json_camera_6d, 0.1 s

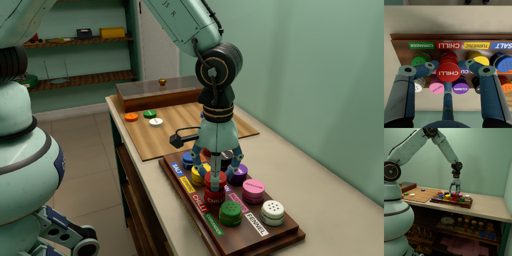R 52 109 637, 1 88 47, 11 -47 88, 42, tips 0 -28 146, 25 15 146, -26 15 146. Base. Camera 494, 0 -88 -47
{"arm": {"position": [0.052, 0.109, 0.637], "rotation": [-0.994, -0.043, 0.096, 0.105, -0.470, 0.877], "gripper": 0.042, "thumb": [0.000, -0.028, 0.146], "index": [0.025, 0.015, 0.146], "middle": [-0.026, 0.015, 0.146]}, "base": [0.000, 0.000, 0.000]}

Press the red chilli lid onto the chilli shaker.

{"arm": {"position": [0.053, 0.120, 0.644], "rotation": [-0.994, -0.043, 0.097, 0.105, -0.469, 0.877], "gripper": 0.028, "thumb": [0.000, -0.004, 0.135], "index": [-0.005, -0.001, 0.128], "middle": [0.004, -0.002, 0.129]}, "base": [0.000, 0.000, 0.000]}
